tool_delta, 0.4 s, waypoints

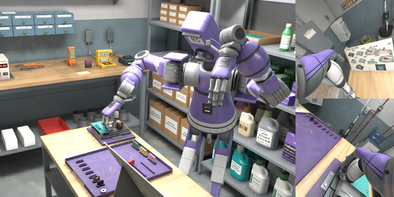R -167 760 1580, 1 100 -1, -81 0 -59, 13, tips 14 32 124, 25 60 126, 6 60 126, -10 43 56. L 248 380 1057, 0 100 0, 39 0 92, 96, tips 15 12 123, 21 -106 124, 4 -106 125, -13 -107 122. Base. Camera 834, 1 35 94, 100 -4 0

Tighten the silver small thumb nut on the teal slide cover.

R500499500499499541487t505514496i497489496m500492496r500500500 L500500500 B500500500
